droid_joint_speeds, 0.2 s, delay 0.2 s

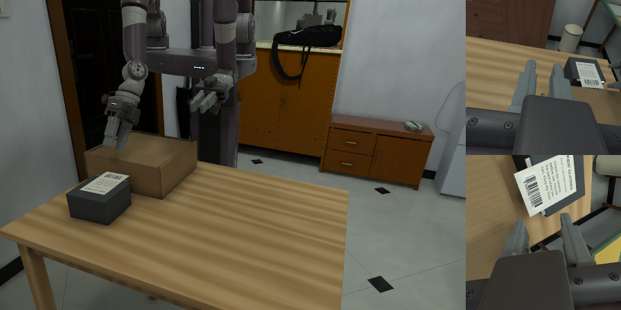R joints -27 59 9 90 65 -16 -131, 563 7 159, 53 -1 -85, 85 1 53, 42. L joints 8 12 79 104 -7 -91 -2, 431 211 267, 97 1 -25, 0 -100 -1, 20. Torso joints 832. Base. Camera 1223 621 510, -86 -32 -41, -37 93 4

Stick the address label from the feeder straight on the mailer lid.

[0.00, 0.02, -0.01, -0.03, 0.07, 0.00, -0.07, 0.55, -0.01, 0.00, 0.00, 0.00, 0.01, 0.00, 0.00, 0.78, 0.000, 0.000, 0.000, 0.00]
